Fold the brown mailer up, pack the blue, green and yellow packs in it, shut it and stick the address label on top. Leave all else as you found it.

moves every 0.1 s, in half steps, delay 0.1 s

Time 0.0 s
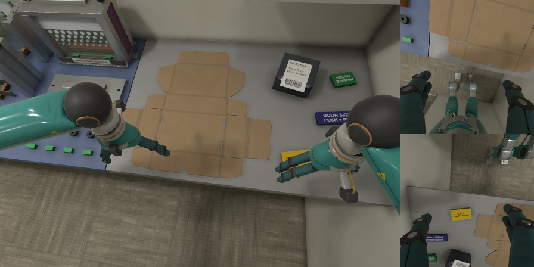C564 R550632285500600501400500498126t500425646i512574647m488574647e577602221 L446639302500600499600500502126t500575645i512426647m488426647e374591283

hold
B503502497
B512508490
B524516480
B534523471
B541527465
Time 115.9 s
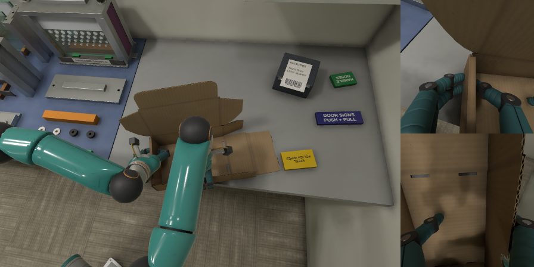C564 R486675302501600494512494401084t500448645i512550647m488549647e465619234 L447675315500576565599490512011t500516643i512489645m488488644e378612300

L508502501514500509500
L508502503514498509500m500507498
L506502502514498509500t500499500i500506498
L506502502514500509500t500496499i500508497m500509497
L505504504513500511500
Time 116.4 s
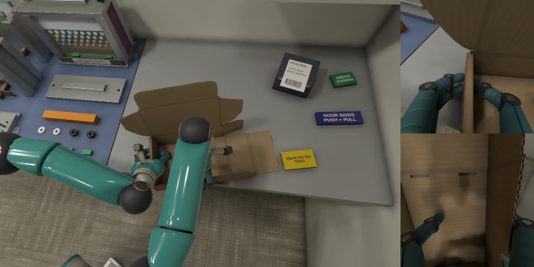C564 R486675302501600494512494401084t500448645i512550647m488549647e465619234 L447675315493568573599496513011t500517644i512488645m488488644e384613294

L505508504512500513500m500508498
L503512503512500513500i500508497
Rt500500501i500501500m500502500 L501520503512500515500t500496499
L499526502512500515500t500495499
L499530502514500514500t500491497i500506499m500505499
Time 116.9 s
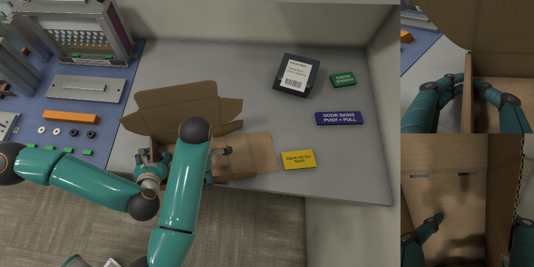C564 R486675302502600494512494401086t500447645i512550647m488550647e465619234 L447675315487563577599506512011t500518644i512490645m488490644e387614290

L499532502515498512500
Lm500505499
hold
hold
L499532502516498510500
L497532501517498512500t500492497
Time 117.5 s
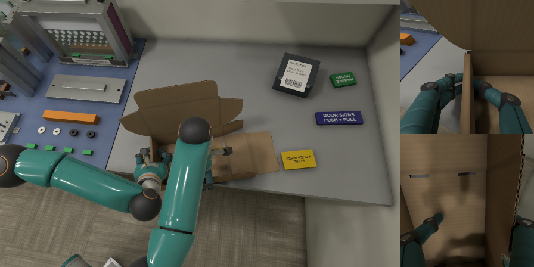C564 R486675302502600494512494401086t500447645i512551647m488551647e465619234 L447675315486563577599508511010t500517644i512489645m488491645e387615289

L496530501515498516500m500504498
L495530502515498518500
Rt500503501i500499500m500498500 L495530502515498516500i500505498
hold
L495530502515496512500
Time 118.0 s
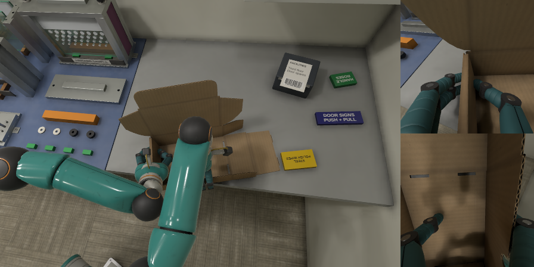C564 R486675302501600494512494401086t500447645i512551647m488550647e465619234 L447675315483562577599514510011t500518644i512489646m488491645e388615288

Lt500492497m500503499
hold
Lt500492498
L493530502
L493530502512502507500
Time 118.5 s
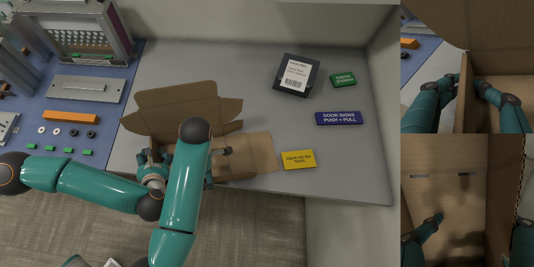C564 R486675302501600494512494401085t500448645i512550647m488550647e465619234 L447675315480561577598516513011t500518644i512489646m488491645e389616285

L491532501512504509500
L490534503509504510500
L489536502509504510500
L489536502509504510500
L489538502
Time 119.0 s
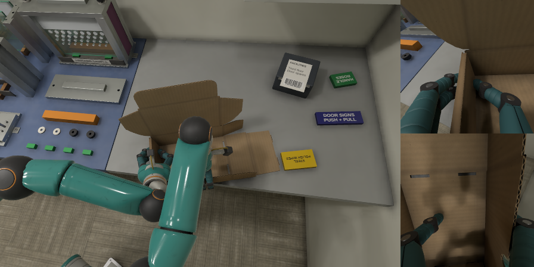C564 R486675302501600494512494401085t500447645i512550647m488550647e465619234 L447675315477560577597520514011t500518645i512488646m488491645e390617283

hold
hold
L490532503508504503500t500494498i500504498m500502499
L492528504503504497500t500498500i500502500m500501500
L496520505498504489500t500501500i500499500m500499500
L500512506493504483500t500502500i500498500m500498500
